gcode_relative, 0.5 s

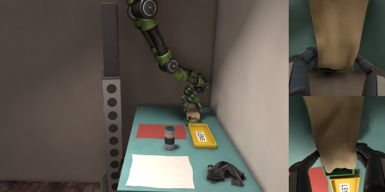R 464 -36 851, 1 0 -100, 98 -19 1, 71, tips 0 -44 145, 12 43 146, -12 44 147. L 500 151 852, 1 0 -100, -98 20 -1, 73, tips 0 46 145, 12 -43 146, -12 -44 147. Base. Camera -125 -1668 1491, 14 95 -28, 99 -14 -1

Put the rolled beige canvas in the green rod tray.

T1 G91 G1 X2.2 Y4.3 Z-6.0 A0.3 B0.6 C0.0 S55.8
T2 G91 G1 X1.2 Y4.0 Z-6.4 A0.0 B0.0 C0.0 S57.8
